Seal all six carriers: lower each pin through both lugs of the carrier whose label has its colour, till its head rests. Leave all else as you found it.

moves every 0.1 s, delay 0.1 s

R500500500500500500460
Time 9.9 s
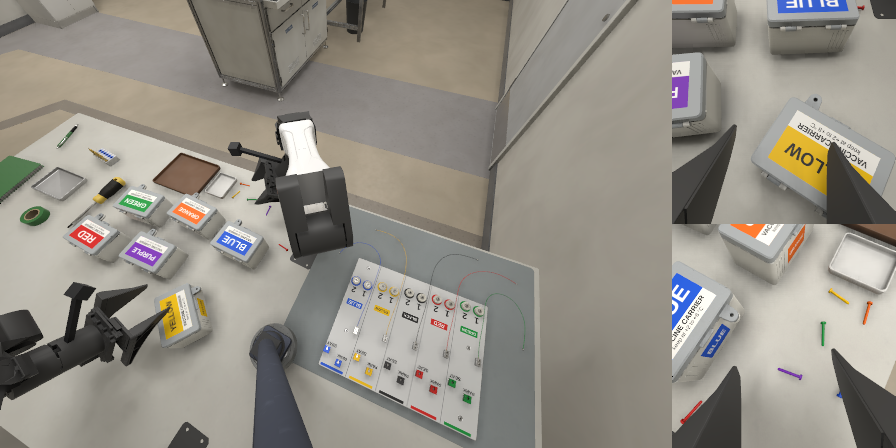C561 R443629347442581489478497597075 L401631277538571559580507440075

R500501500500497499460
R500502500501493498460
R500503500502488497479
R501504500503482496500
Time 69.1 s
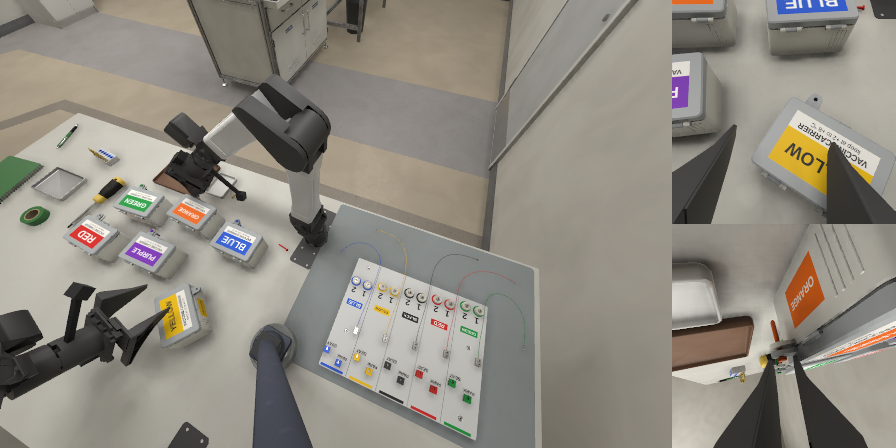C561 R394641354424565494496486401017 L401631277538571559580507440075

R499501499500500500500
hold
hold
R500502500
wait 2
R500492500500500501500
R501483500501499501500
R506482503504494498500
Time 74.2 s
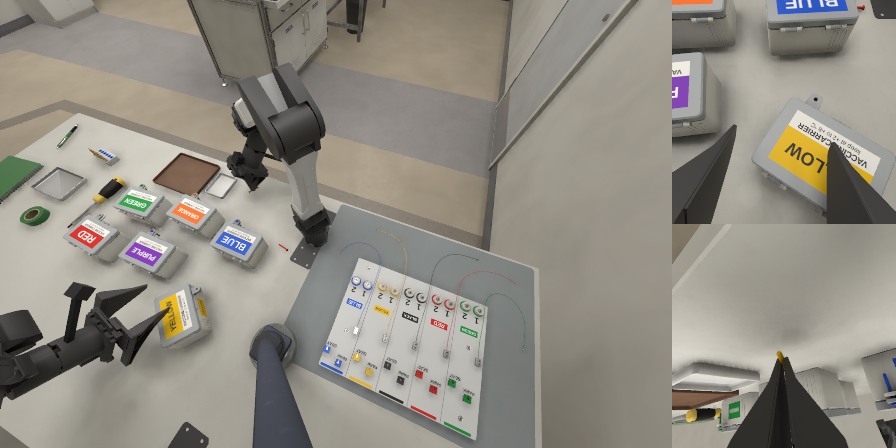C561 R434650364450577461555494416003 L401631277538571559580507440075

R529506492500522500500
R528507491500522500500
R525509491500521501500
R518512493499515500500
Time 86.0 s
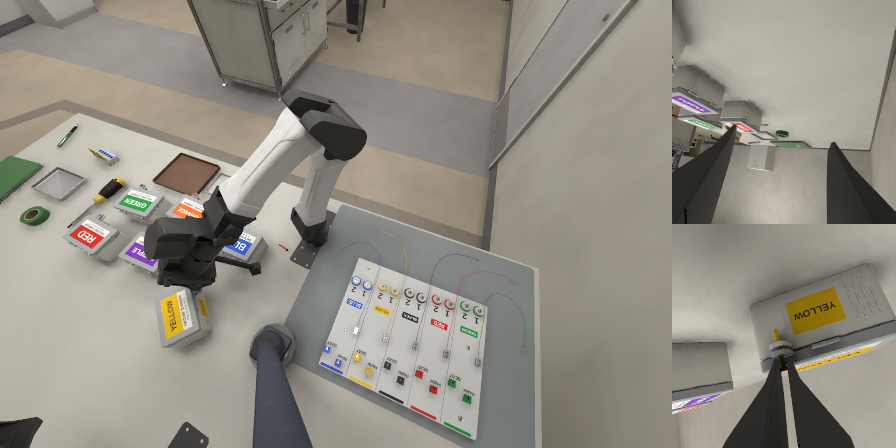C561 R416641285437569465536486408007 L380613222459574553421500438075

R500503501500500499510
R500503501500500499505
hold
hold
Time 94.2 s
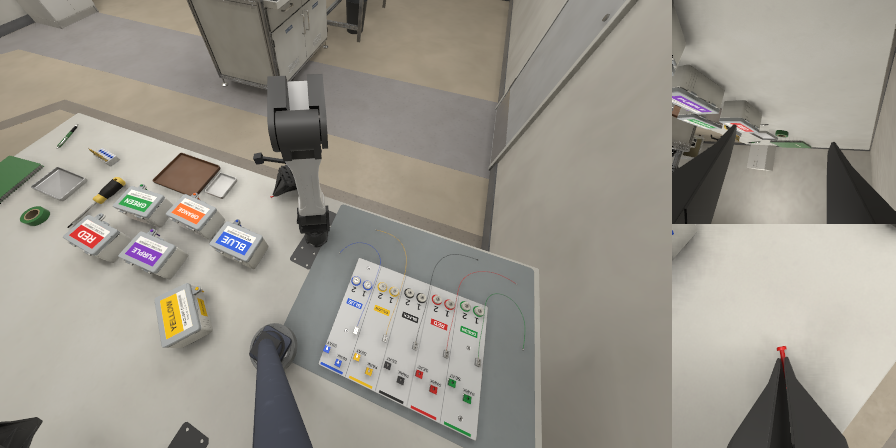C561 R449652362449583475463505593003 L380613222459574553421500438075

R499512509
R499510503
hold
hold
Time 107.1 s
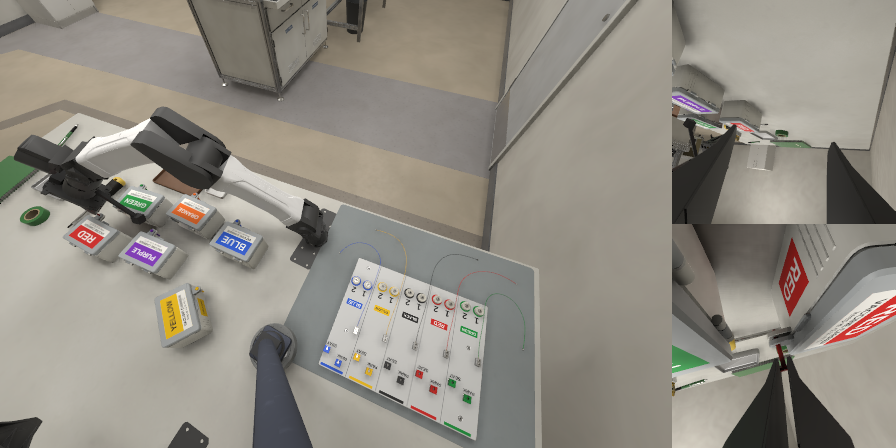C561 R331639336425566497489483402007 L380613222459574553421500438075

R500512499
R500509499500500499500
hold
R500506500
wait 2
R500506499500500499510
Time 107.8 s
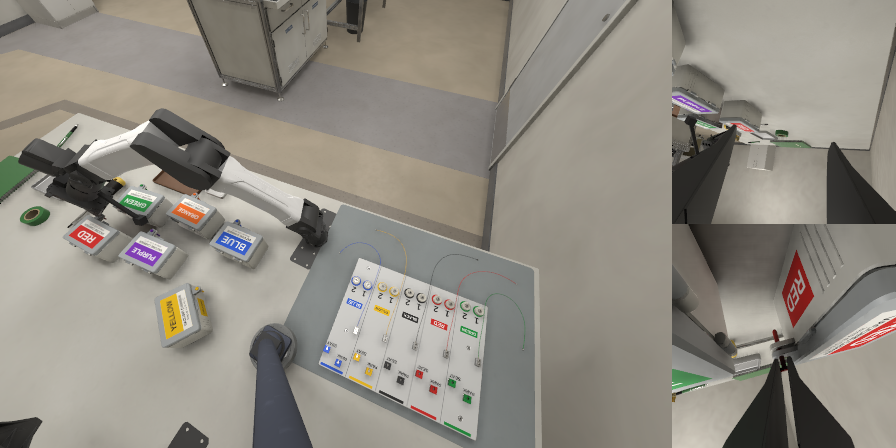C561 R330641336425566497489483402007 L380613222459574553421500438075

R500506500500500499505
hold
hold
hold
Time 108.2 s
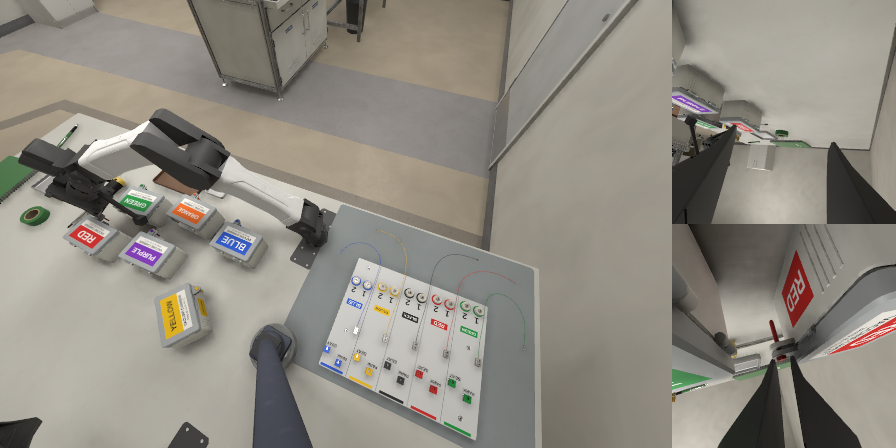C561 R330641336425566497489483402012 L380613222459574553421500438075

hold
R501497499
R503486499500500500500
R511469499500500497500
R520454498500500493533
R524447498500500493500
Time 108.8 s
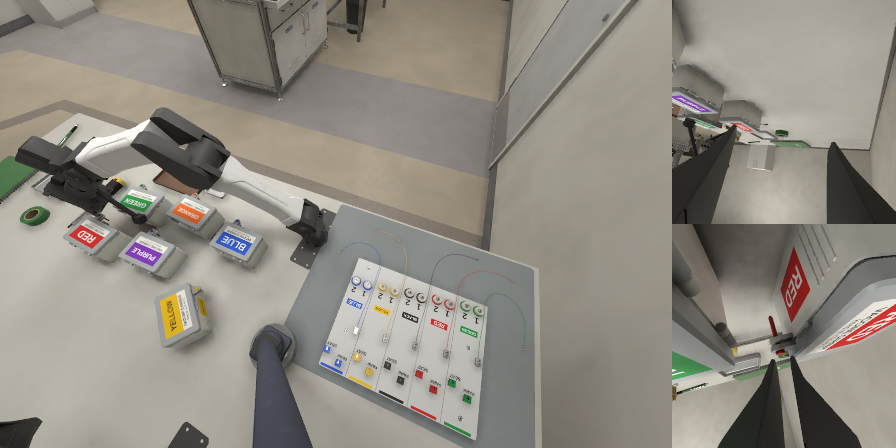C561 R332638336427568497489484402012 L380613222459574553421500438075

R523450498500500494500
R519463498501500496500
R513474498
R507483499501500500500
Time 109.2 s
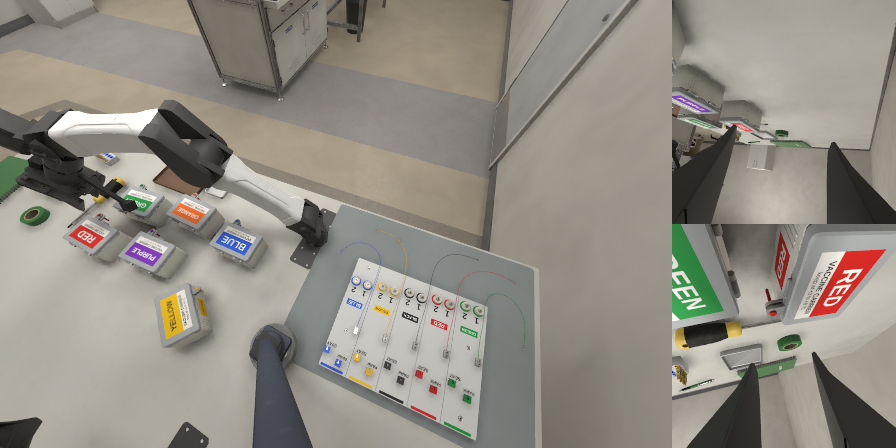C561 R339625336433574497487484402045 L380613222459574553421500438075

hold
hold
hold
hold
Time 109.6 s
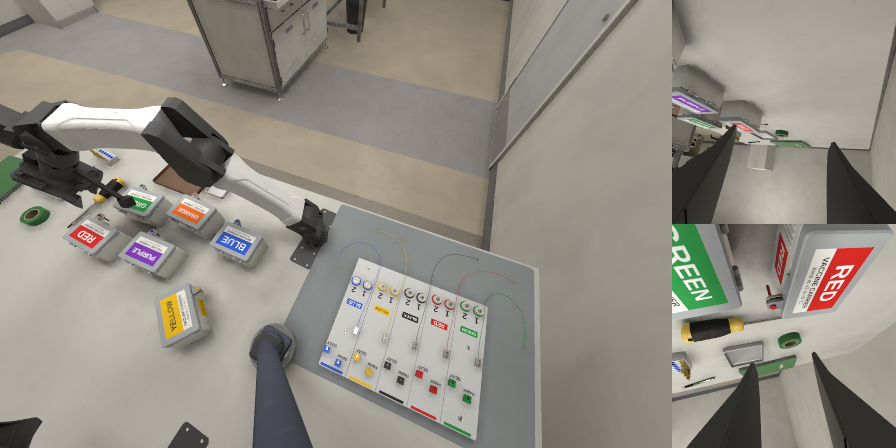C561 R341622336434575497487485402045 L380613222459574553421500438075

hold
hold
hold
hold
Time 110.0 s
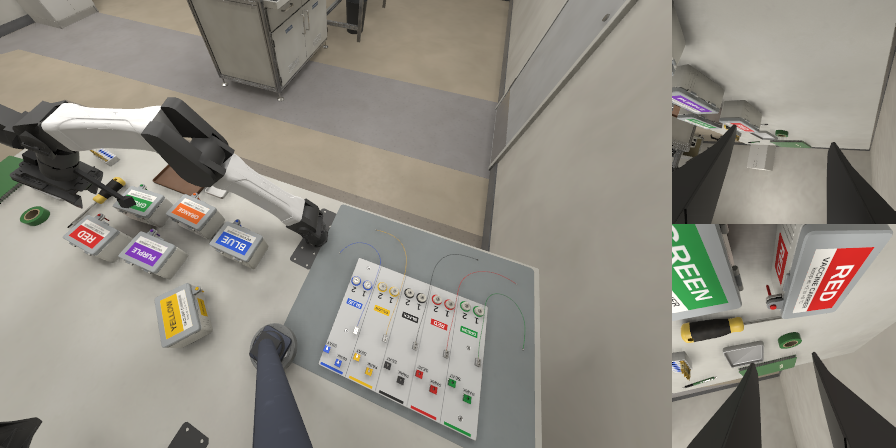C561 R341622336434575497487485402045 L380613222459574553421500438075

hold
hold
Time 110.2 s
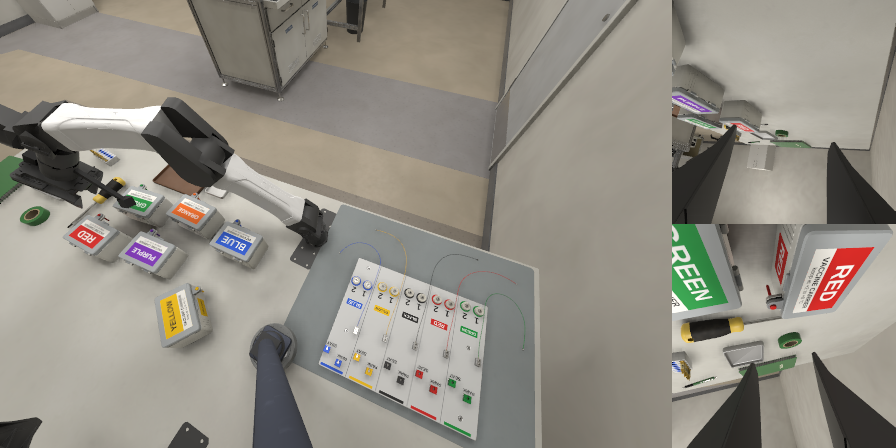C561 R341622336434575497487485402045 L380613222459574553421500438075

hold
hold
hold
hold
hold
hold
hold
hold
hold
hold
hold
hold
hold
hold
hold
hold
hold
hold
hold
hold
hold
hold
hold
hold
hold
hold
hold
hold
hold
hold
hold
hold
hold
hold
hold
hold
hold
hold
hold
hold
hold
hold
hold
hold
hold
hold
hold
hold
hold
hold
hold
hold
hold
R501494500
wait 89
done
